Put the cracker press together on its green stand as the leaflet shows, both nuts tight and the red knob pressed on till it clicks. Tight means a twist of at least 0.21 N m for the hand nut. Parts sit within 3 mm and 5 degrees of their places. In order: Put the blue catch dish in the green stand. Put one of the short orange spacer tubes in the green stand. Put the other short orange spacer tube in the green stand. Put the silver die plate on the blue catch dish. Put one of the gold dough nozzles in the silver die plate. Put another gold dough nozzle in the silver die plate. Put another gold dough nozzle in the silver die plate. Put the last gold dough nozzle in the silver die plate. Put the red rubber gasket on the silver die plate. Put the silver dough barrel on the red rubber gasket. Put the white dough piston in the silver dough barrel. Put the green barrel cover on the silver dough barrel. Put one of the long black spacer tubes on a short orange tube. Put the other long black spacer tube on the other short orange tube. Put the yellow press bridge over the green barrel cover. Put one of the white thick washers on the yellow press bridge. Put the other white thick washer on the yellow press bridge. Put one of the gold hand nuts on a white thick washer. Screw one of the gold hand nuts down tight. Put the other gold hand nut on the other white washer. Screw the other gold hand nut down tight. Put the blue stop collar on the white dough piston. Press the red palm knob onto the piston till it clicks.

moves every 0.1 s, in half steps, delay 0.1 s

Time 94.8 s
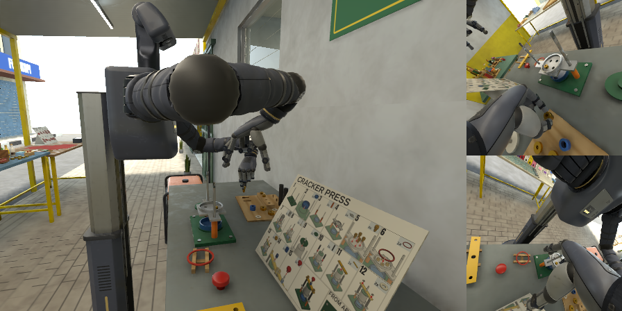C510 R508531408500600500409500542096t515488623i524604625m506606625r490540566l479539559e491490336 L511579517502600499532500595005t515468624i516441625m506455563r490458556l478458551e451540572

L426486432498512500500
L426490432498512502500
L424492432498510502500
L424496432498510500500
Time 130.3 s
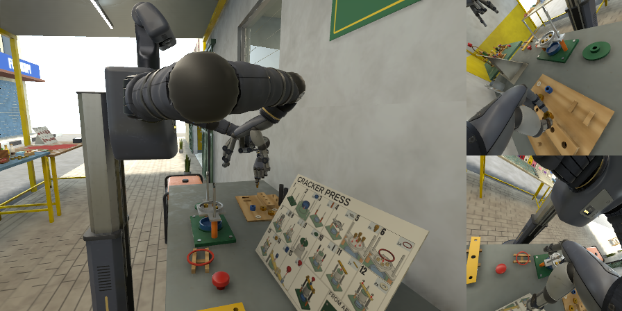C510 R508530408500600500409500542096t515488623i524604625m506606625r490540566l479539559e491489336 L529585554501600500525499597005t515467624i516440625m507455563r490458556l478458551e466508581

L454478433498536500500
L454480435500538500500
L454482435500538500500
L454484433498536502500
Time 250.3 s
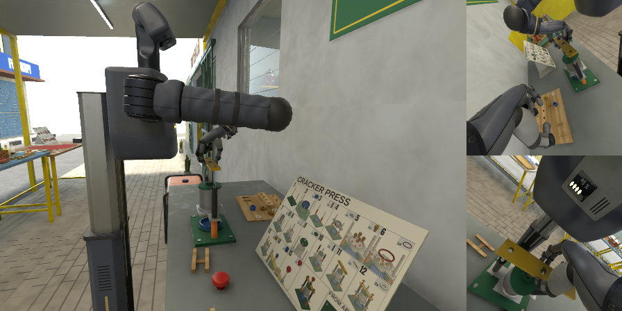C510 R477543477499600501404499472031t514525624i524570625m507570625r490543556l478542551e527497414 L489531558500600500458500591022t516479606i517427608m507456574r490460566l478461559e405488595

R498514500500504500500t503521494
R498524498500506500500
R500528498
R502528498500502498500
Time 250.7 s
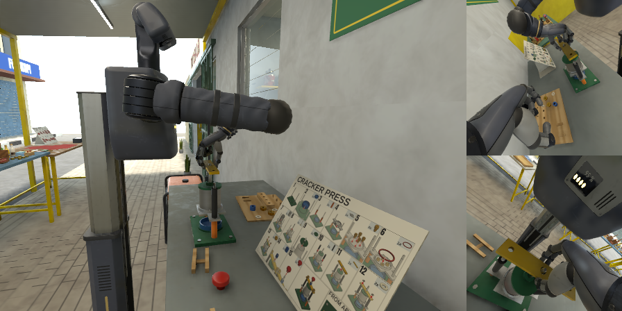C510 R477547477499600501403499475031t515525624i524570625m507570625r490543556l478542551e527499414 L489531558500600500458500591022t516479606i517427608m507456574r490460566l478461559e405488595

R500526498
R500522498
R500516500
hold
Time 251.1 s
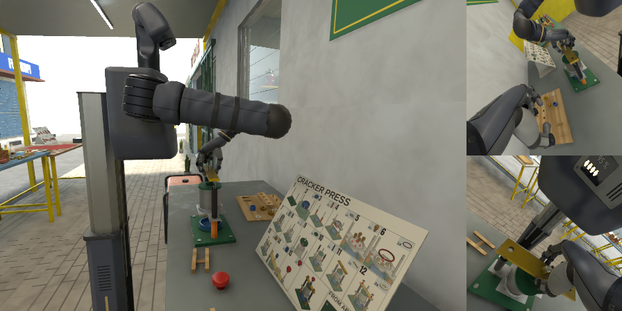C510 R477553477500600501403500476031t515525624i524570625m507570625r490543556l478542551e526502413 L489531558500600500458500591022t516479606i517427608m507456574r490460566l478461559e405488595

hold
hold
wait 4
R500502498500498502500
R500506498500496502500
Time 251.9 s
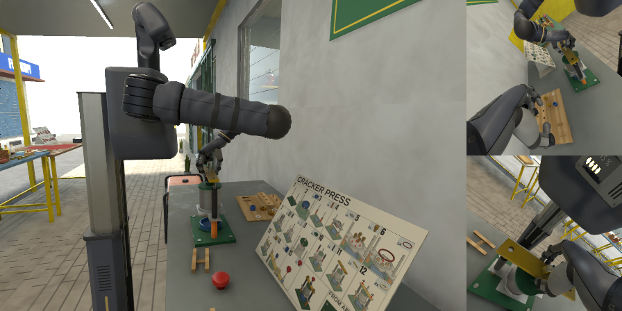C510 R477553477500600501403500476031t515525624i524570625m507570625r490543556l478542551e526503413 L489531558500600500458500591022t516479606i517427608m507456574r490460566l478461559e405488595

R500510500
R500512500
R500508500
hold
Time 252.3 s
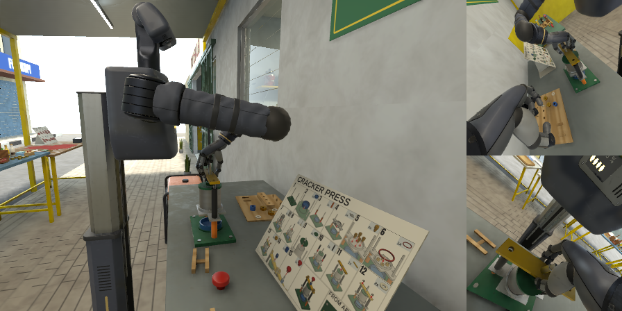C510 R477555477499600501403499474031t515525624i524570625m507570625r490543556l478542551e526504413 L489531558500600500458500591022t516479606i517427608m507456574r490460566l478461559e405488595

hold
hold
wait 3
R500506498500498500500
R500514498
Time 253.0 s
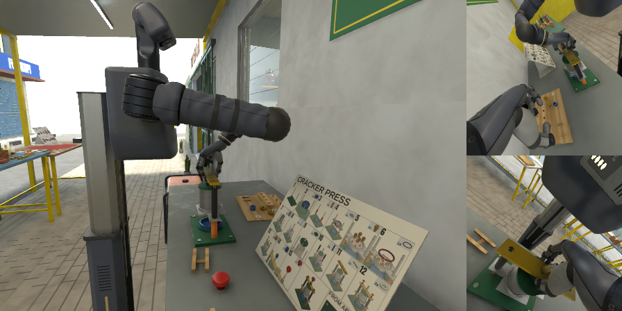C510 R477556477499600501403499474031t515525624i524570625m507570625r490543556l478542551e526504413 L489531558500600500458500591022t516479606i517427608m507456574r490460566l478461559e405488595

R500520500
R500518500
R500510500
hold
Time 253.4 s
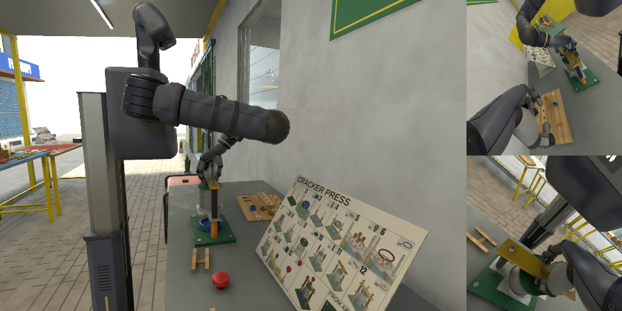C510 R477560477499600500404499473031t515525624i524570625m507570625r490543556l478542551e526506413 L489531558500600500458500591022t516479606i517427608m507456574r490460566l478461559e405488595

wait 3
Ri499489497m499490497
hold
hold
R500496500
R500490500
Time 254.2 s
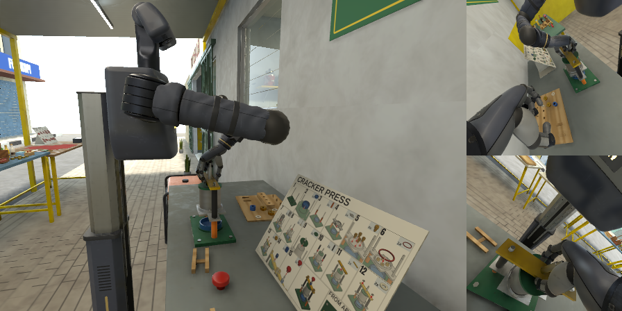C510 R477560477499600501404499473031t515525624i524570625m506570625r490543556l478542551e526506413 L489531558500600500458500591022t516479606i517427608m507456574r490460566l478461559e405488595

R500486500
R500486500
R500490498
hold
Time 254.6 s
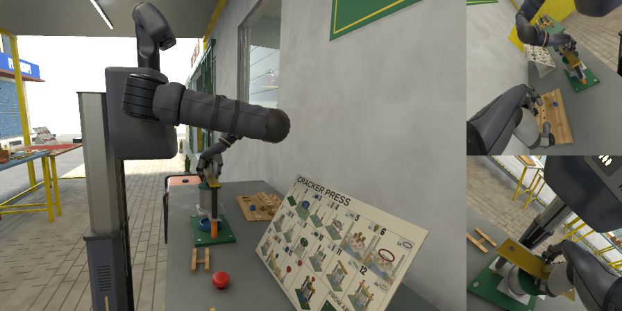C510 R477558477499600501404499473031t515525624i524570625m506570625r490543556l478542551e526505414 L489531558500600500458500591022t516479606i517427608m507456574r490460566l478461559e405488595

hold
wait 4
R500498500500502500500
hold
hold
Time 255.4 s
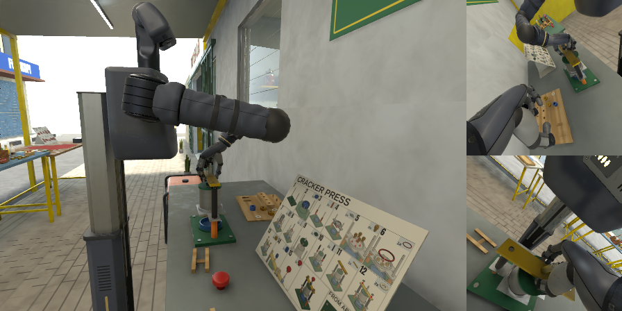C510 R477557477499600500404499474031t515525624i524570625m506570625r490543556l478542551e526505413 L489531558500600500458500591022t516479606i517427608m507456574r490460566l478461559e405488595

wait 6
R500504500
R500510500
R500512500
R500512500
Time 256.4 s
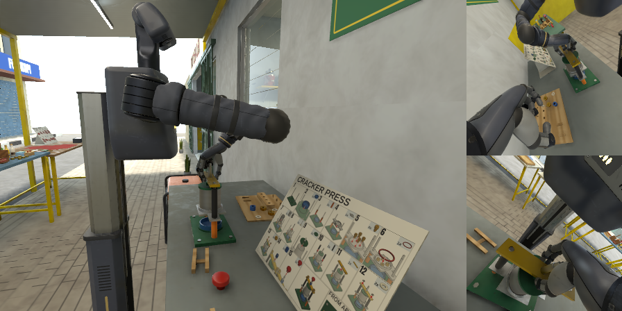C510 R477559477499600500403499474031t515525624i524570625m506570625r490543556l478542551e526505413 L489531558500600500458500591022t516479606i517427608m507456574r490460566l478461559e405488595

R500508500
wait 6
Rt501511498i499494499m500495499
Rt500501500i500499500m500499500
R500498500t500498500i500502500m500501500
Rt500497500i500503500m500503500
Rt500497500i500504500m500504500
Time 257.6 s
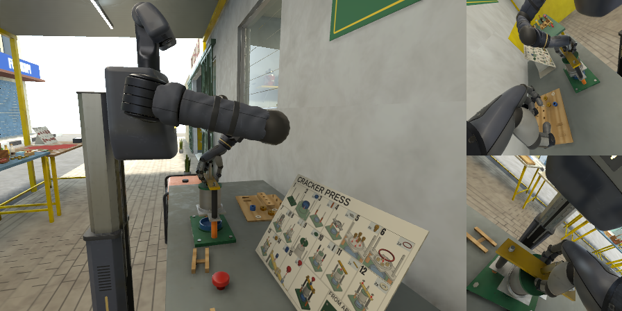C510 R477560477499600501403499474034t515523625i524571625m506571626r490543556l478542551e526506413 L489531558500600500458500591022t516479606i517427608m507456574r490460566l478461559e405488595

Rt500492500i500507500m500508500r500499502l500499501
Rm500506500r500497503l501497503
Rr500498506l500499504
Rr500499504l500499503
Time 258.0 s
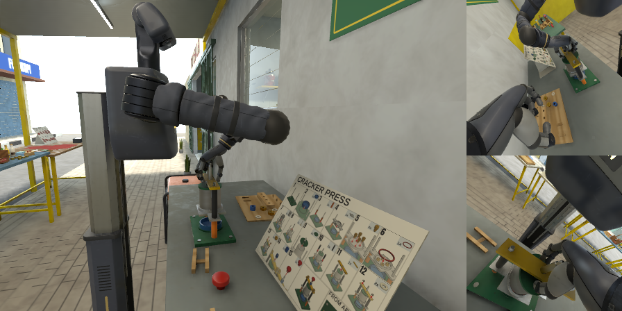C510 R477560477499600501403499474044t514518625i524577625m506577626r490542557l478541551e526506413 L489531558500600500458500591022t516479606i517427608m507456574r490460566l478461559e405488595

R498498500r500500503l501499506 L500498498
R498486500r500500502 L507496495500494500500
R500470500r500500502 L517496490500486500500
R503450494500502500500r500500502 L528506485500476500500
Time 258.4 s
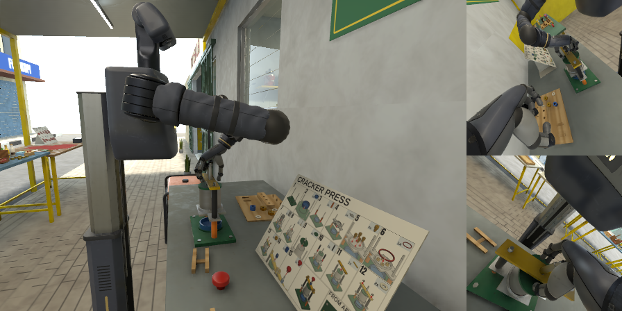C510 R477559477499600501403499474050t514514625i524579625m506579626r490540562l479539558e526506413 L489530558500600500456500590022t516479606i517427608m507456574r490460566l478461559e405488596

R505438486500504500500r500500502 L534520481500470500500
R516448465500510500500r500500502 L538532478500466500500
R526466442500516500500r500500502 L541538476500464500500
R534478421500522500500 L541542474500464500500
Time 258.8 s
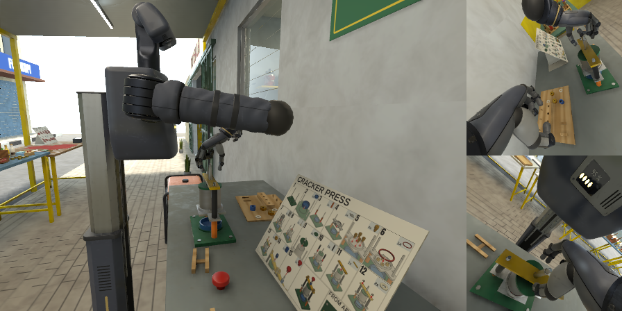C510 R479547474499600501402500478050t515514625i524579625m506580626r490540565l479539559e527499408 L496534554500600500438500578022t516479606i517427608m507456574r490460566l478461559e408488596

R539484409500526500500 L541542474500464498500
R539490407500526500500 L541544474500464498500
R539494409498526500500 L539546476500464498500
R539496409498526500500 L538548478500464498500
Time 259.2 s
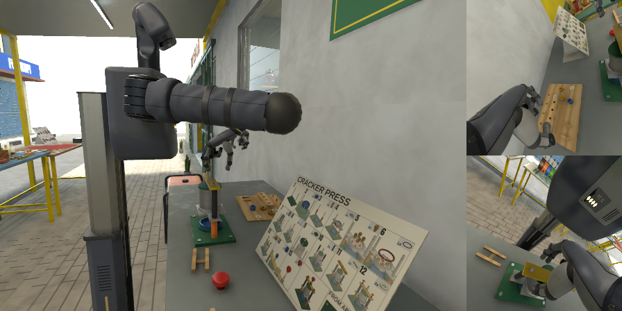C510 R487544455500600502400500496050t515514625i524579625m506579626r490540566l479539559e524497382 L506544549499600500419500558022t516479606i517427608m507456574r490460566l478461559e415490597

R539498409498526500500 L540548478500464500500
R539502407498526500500 L540550478502462500500e560508498
R539506407498526500500 L540550478502462498500e561514494
R541510410498526500500 L543550476500464498500
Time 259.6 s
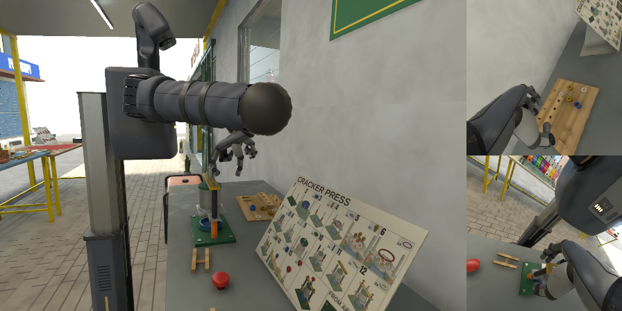C510 R496543435500600501401500517050t515514625i524579625m506579626r490540566l479539559e512495357 L515555544499600499406499534022t516479606i517427608m507456574r490460566l478461559e427492597

R539512411498526500500 L540552478500464500500
R536518417498524500500 L540552480502464498500
R531522429500520500500 L540554478502464498500
R521524452500514500500 L540556478500462500500
